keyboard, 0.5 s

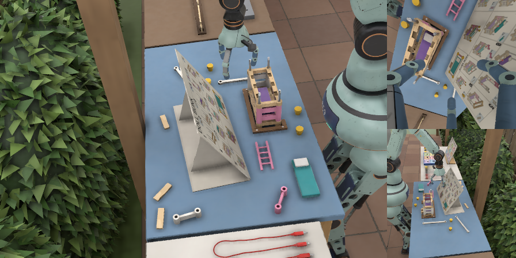R 46 901 1166, -2 100 1, -100 -2 -6, 102, tips 0 -60 146, 51 30 147, -50 29 146. Base. Camera 1164, -7 71 70, 100 10 0

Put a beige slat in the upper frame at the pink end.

> a65 r37 s82 e10 x37 thumb 0 12 1 index -14 -8 -8 middle 15 -9 -12
